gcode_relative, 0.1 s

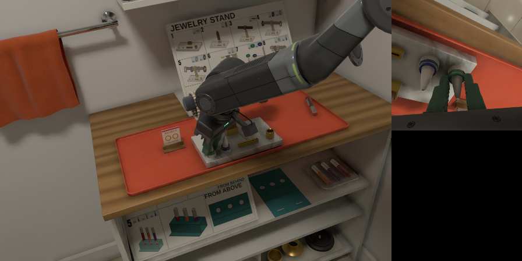R 355 439 50, 18 28 -94, -84 54 -1, 21. Base. Camera -316 320 569, 81 18 -56, 15 -98 -11

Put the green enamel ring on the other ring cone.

G91 G1 X-0.3 Y-0.1 Z0.0 A0.0 B0.0 C0.0 S32.9
